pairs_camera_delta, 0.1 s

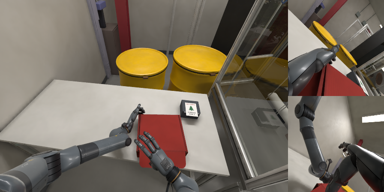R 0 253 583, -59 -10 80, -36 -86 -37, 96, tips 17 -37 106, 32 130 106, 6 131 107, -20 130 104. L 15 124 817, 97 -10 22, 24 65 -72, 0, tips 67 -95 79, 27 -81 104, 6 -85 111, -16 -79 106. Base. Head 7 46. Camera 769, 0 -70 -72

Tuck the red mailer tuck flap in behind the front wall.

R: position x=+0 y=+16 z=-2 rotation rx=+2.5 ry=-0.3 rz=+3.1 thumb thumb_x=+0 thumb_y=-1 thumb_z=+0 index index_x=+0 index_y=+0 index_z=+0 middle middle_x=+0 middle_y=+0 middle_z=+0 ring ring_x=+0 ring_y=+0 ring_z=+0 | L: position x=+0 y=+0 z=+0 thumb thumb_x=-1 thumb_y=+0 thumb_z=+0 index index_x=+0 index_y=+0 index_z=+1 middle middle_x=+0 middle_y=+0 middle_z=+0 ring ring_x=+0 ring_y=+1 ring_z=+0 | base forward=+0 left=+0 turn_left=+0.0
